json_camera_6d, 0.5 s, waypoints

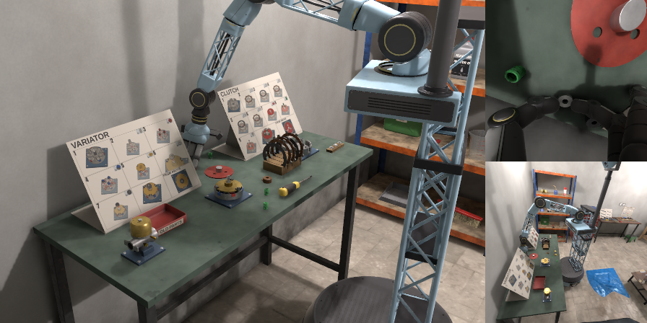R -201 5 1971, -18 90 40, -19 36 -91, 17, tips 0 -23 158, 30 116 165, 0 18 160, -30 104 172. Camera 832, 0 -91 -42
{"arm": {"position": [-0.201, 0.005, 1.971], "rotation": [0.966, 0.237, -0.107, -0.190, 0.364, -0.912], "gripper": 0.017, "thumb": [0.000, -0.023, 0.158], "index": [0.030, 0.116, 0.165], "middle": [0.000, 0.018, 0.160], "ring": [-0.030, 0.104, 0.172]}}

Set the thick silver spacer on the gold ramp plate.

{"arm": {"position": [-0.195, -0.009, 1.964], "rotation": [0.961, 0.252, -0.117, -0.208, 0.372, -0.905], "gripper": 0.003, "thumb": [0.000, -0.020, 0.156], "index": [0.030, 0.103, 0.172], "middle": [0.000, 0.013, 0.159], "ring": [-0.030, 0.101, 0.173]}}
